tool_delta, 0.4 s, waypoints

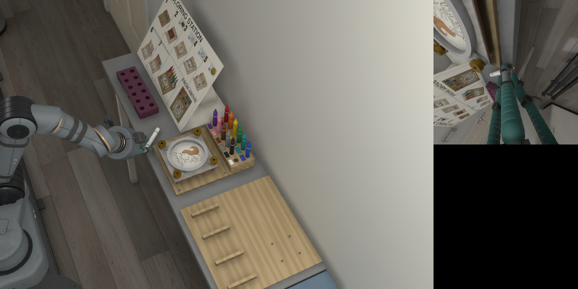R -184 1419 1029, 32 78 53, -23 61 -76, 25. Base. Camera 2295, 3 81 59, 100 -4 0

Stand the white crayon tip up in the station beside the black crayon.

R501501510
